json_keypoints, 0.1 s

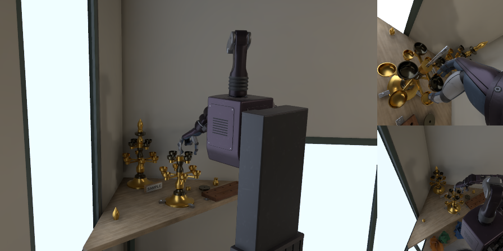R 459 -172 227, 0 0 -100, 87 50 0, 50, tips 12 8 104, 20 70 105, 6 70 105, -8 33 54, -18 33 49. Base. Camera -804 1033 704, 71 -68 -20, -69 -73 2
{"arm": {"points": [458.6, -171.1, 346.8, 428.9, -189.1, 226.8, 489.2, -154.3, 226.8], "thumb": [12.2, 8.2, 104.3], "index": [20.4, 70.3, 105.1], "middle": [5.7, 70.3, 105.0], "ring": [-8.1, 33.3, 53.8], "little": [-17.8, 32.7, 48.7]}, "base": [0.0, 0.0, 0.000]}

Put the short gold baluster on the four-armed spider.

{"arm": {"points": [459.7, -176.7, 370.4, 433.3, -192.8, 250.3, 487.0, -161.8, 250.4], "thumb": [12.2, 14.2, 104.3], "index": [19.4, 64.3, 105.1], "middle": [5.7, 65.3, 105.0], "ring": [-8.1, 33.2, 55.1], "little": [-17.8, 32.7, 49.7]}, "base": [0.0, 0.2, 0.000]}
